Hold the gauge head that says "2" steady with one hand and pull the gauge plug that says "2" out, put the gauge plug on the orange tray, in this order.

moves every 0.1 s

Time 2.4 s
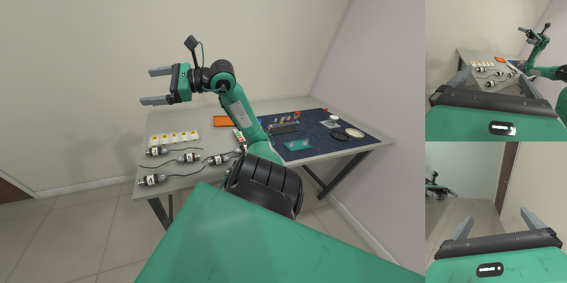C541 R452534350401512500496465594110e554605368 L385562283544507589588479458110e380597152

R501499499500500500466 L501499499500500500460
R505500501500500499500 L505501502500501501460
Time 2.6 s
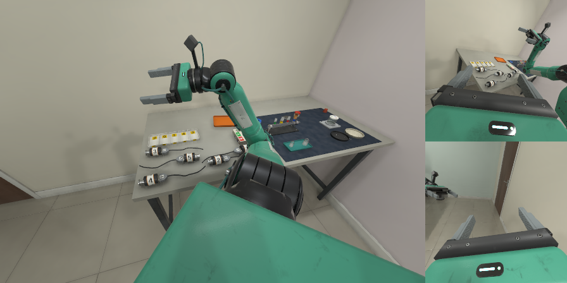C541 R452534351401512500496465594091e554605368 L385562283544507589588479458095e380597152

R512502504499500496500 L512505506500502502460
R520504509499500493500 L520509512500503502475
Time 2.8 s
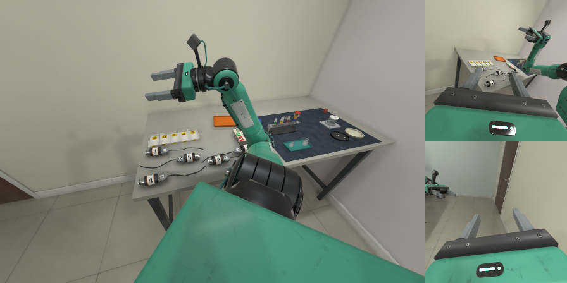C541 R454534352401514500495466594076e555606367 L387563285546508589588481456066e380598153

R527505513498499491500 L528513517499504503500
R533508517498499488500 L535516522499505505500
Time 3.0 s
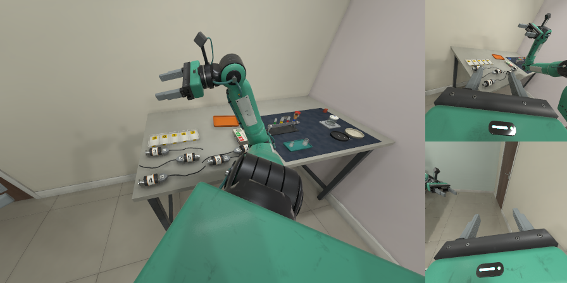C541 R461536356403522499491468594076e556606366 L394567290549510587587483453059e379599156

R538512518497500486500 L539518524499506506500
R541516518497500485500 L542520526499506505500
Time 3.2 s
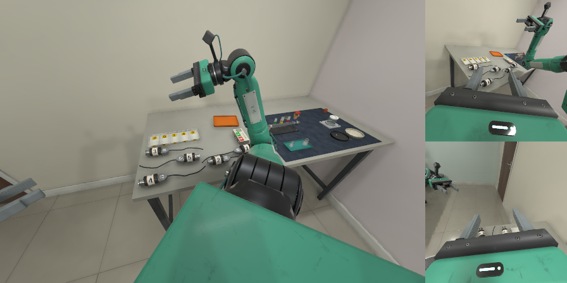C541 R469539360405533498488471595076e557606366 L403571295552512584585486449059e379600161

R541519518497499485500 L542520526499506505500
R541522517497499484500 L541520525499506506500
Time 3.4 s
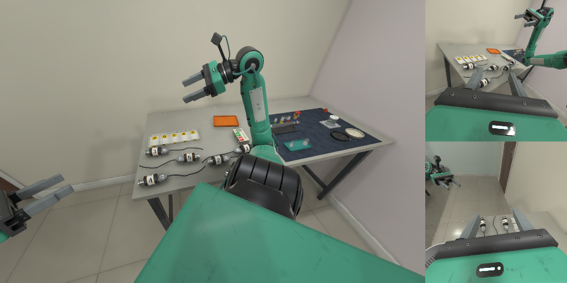C541 R478544364410543496484475596076e558607364 L412576301555515582583489446059e379601168

R540525515497500484500e520499491 L541520525499506506500
R539528513497500484500e534496485 L541520526499506505500
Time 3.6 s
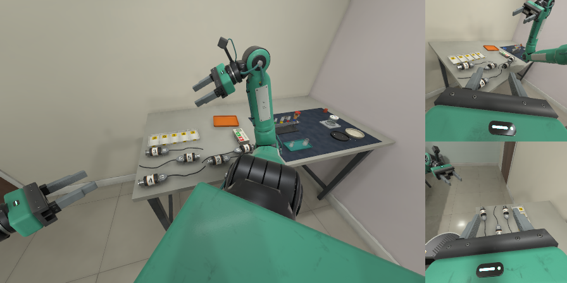C541 R486549367415552495482479596076e562608362 L420580307558518579581492442059e379602174

R538532511497499484500e542494479 L542520526499507505500
R536535509498499484500e544493476 L541520525499507506500
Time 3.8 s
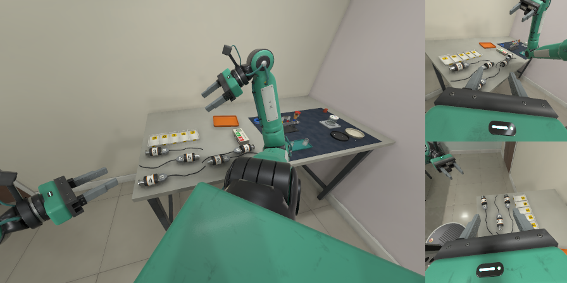C541 R494557370422562493479483596076e570607358 L429585313562521576578494438059e380603182

R533537507498500484500e545491473 L541520525498506506500
R530539505497500484500e544488471 L540520525498506505500
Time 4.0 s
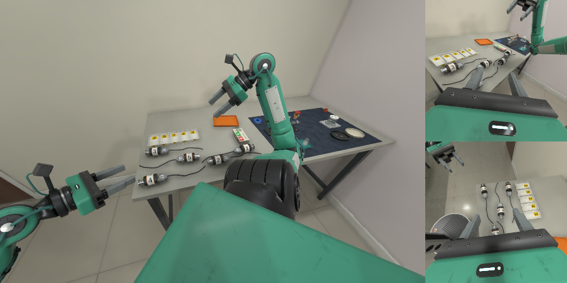C541 R501565372429570492477488597076e580605352 L438589318564525573575497434059e381603190

R528541503497500484500e543484469 L540519525499506505500
R526542501498500485500e543479467 L540520525499506505500
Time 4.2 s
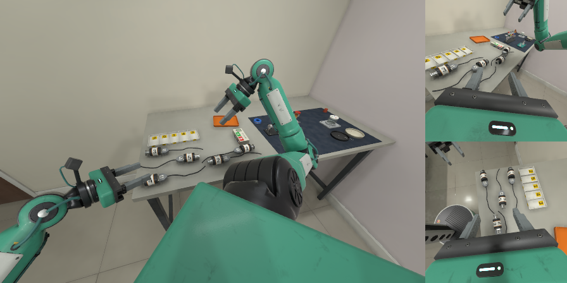C541 R506574373438578490476493597076e589603345 L446594324567527569572499431059e383603198

R525543500498499485500e535481471 L541520525499506506500
R523544500498499487500e522494475 L541521525499506506500
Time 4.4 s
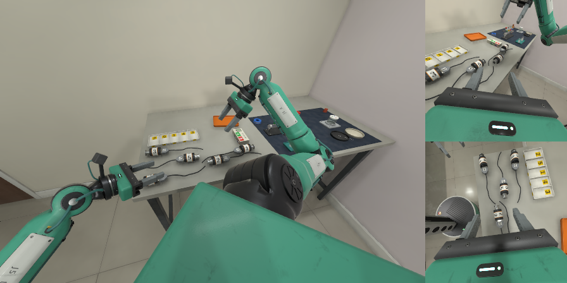C541 R511584373446584488474497597076e597598339 L455598330569531566569502427059e386603206

R520545501498500491500e513506476 L539523526499506506500
R516544500499501495500e510513473 L538525525499506505500
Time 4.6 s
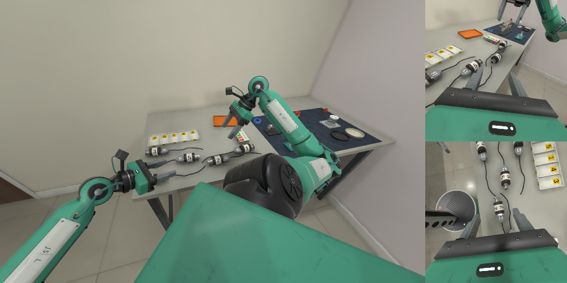C541 R515594373451586487474500597076e600599333 L463604336570534562565504424059e390603214

R513544499 L538527523499506505500
R509541499 L535527521499506505500
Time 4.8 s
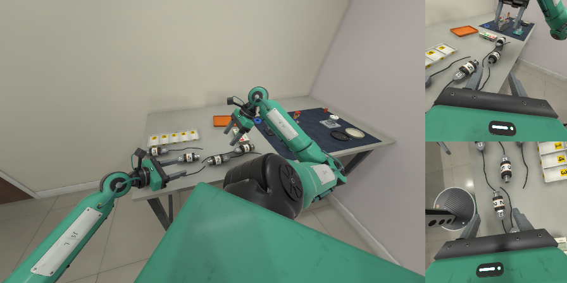C541 R518603373451586487475500597076e602603327 L471610341572537559561505421059e395604222

R506538499 L530527519499505505500
R503533498 L525525517499503504500
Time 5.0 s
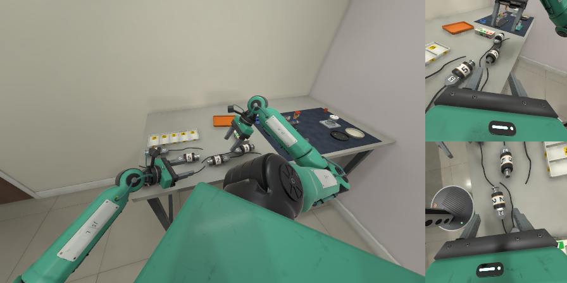C541 R518610373451586487475500597076e602606322 L476614344573539556559506419059e400605228

R500527498 L521521514
R499520498 L516516510
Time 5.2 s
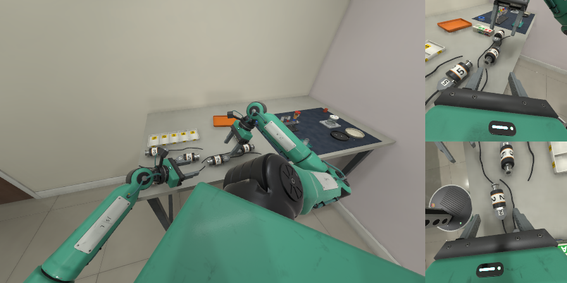C541 R518617373451586487475500597076e602608318 L482620348573541555558507419059e405607232

R498515498 L511512507500500500500
R499508498 L507507504
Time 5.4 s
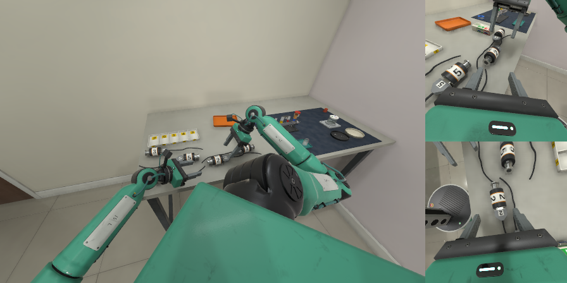C541 R517620373451586487475500597076e602610317 L484623350573541555558507419059e407608233

hold
R500499499
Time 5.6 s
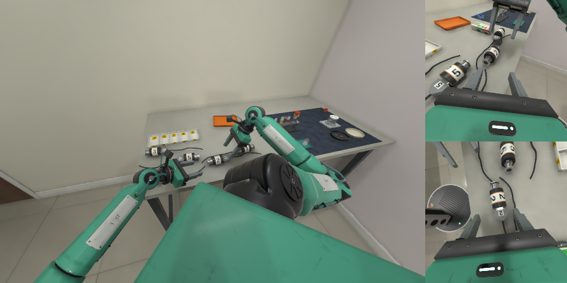C541 R518621373451586487475500597076e602610316 L484623350573541555558507419059e408608234

hold
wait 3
R501498498 L501498498
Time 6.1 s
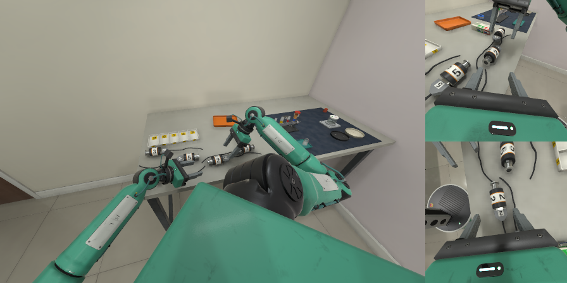C541 R517620373451586487475500597076e602610317 L484623350573541555558507419059e408608234

hold
R501498498
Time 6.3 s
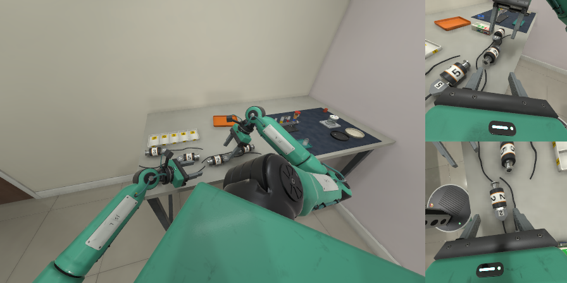C541 R518620373451586488475500597076e602610317 L484623350573541555558507419059e408608234

hold
hold
R500506501500499500476
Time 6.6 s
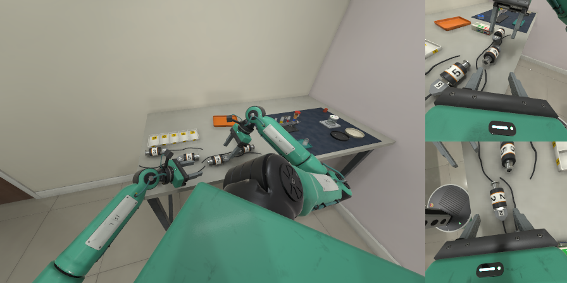C541 R518620373451586487475500597076e602610316 L484623350573541555558507419059e408608234

R500513504500498499500
R499519504500497499500
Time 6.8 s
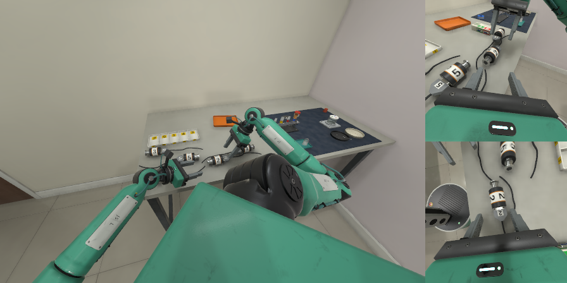C541 R517622373452587487474500597064e602610317 L484623350573541555558507419059e408608234

R499522503500497500500
R498522501500498500500
